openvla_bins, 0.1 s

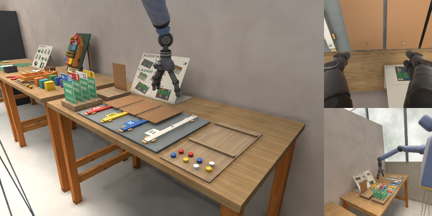R 23 -99 1223, 2 93 37, -66 -26 70, 152, tips 0 -88 176, 15 86 178, -15 86 178. Base. Camera 444, -1 -94 -35

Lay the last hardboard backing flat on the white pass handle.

116 115 135 133 130 123 254 128 128 128 128 128 128 128 128 128 128 128 128
